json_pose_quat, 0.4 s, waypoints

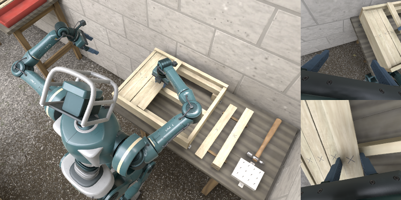R 515 -19 152, 5 17 -98, 2 -98 -17, 46. L 420 390 302, 51 -28 -81, -49 -87 -1, 110. Base. Camera -117 -489 1287, 38 34 -86, 60 -79 -5
{"right": {"position": [0.515, -0.019, 0.152], "rotation": [0.087, -0.996, -0.007, -0.027], "gripper": 0.046}, "left": {"position": [0.420, 0.390, 0.302], "rotation": [0.074, 0.921, -0.244, 0.296], "gripper": 0.110}, "base": [0.000, 0.000, 0.000]}

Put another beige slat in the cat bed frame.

{"right": {"position": [0.514, -0.015, 0.132], "rotation": [0.088, -0.996, -0.005, -0.009], "gripper": 0.037}, "left": {"position": [0.420, 0.390, 0.303]}}
